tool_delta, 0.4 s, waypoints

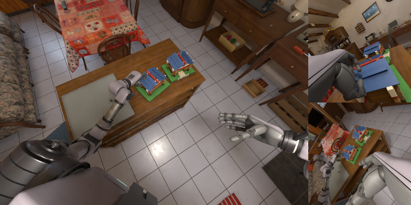R 270 410 65, -94 33 -3, 18 59 79, 96, tips 15 -12 123, 26 105 124, 5 106 125, -16 106 122, -40 102 103. L -80 673 429, 35 88 31, -47 45 -76, 10, tips 15 -29 109, 22 -64 110, 5 -44 74, -11 -40 66, -27 -38 60. Base. Head 30 69. Camera 838, 0 93 36, 100 0 0

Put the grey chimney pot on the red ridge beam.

R500500500t500500500r500500500 L500500500500500500575t500538515i503462516m500449551r500500500l500500500
